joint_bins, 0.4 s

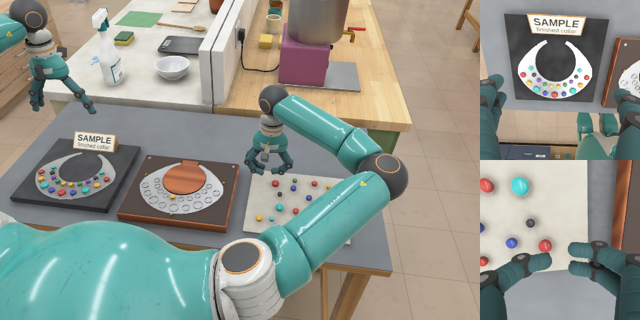R joints 107 75 -66 104 98 -94 -32, 512 -234 62, 0 1 -100, 5 100 1, 17, tips 0 -17 129, 12 16 131, -12 16 130. L joints 141 84 -87 92 -66 106 -50, 500 304 230, 0 0 -100, 0 -100 0, 126, tips 0 75 145, 12 -74 147, -12 -74 147. Torso joints 371. Base. Camera -206 -265 757, 73 11 -67, 15 -99 0

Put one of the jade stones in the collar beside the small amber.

109 140 126 100 119 140 83 34 128 128 128 128 128 128 128 128 128 128 128 128 129 128 127 128 255 128 128 128 128 128 128 128 128 128 129 128 128 128
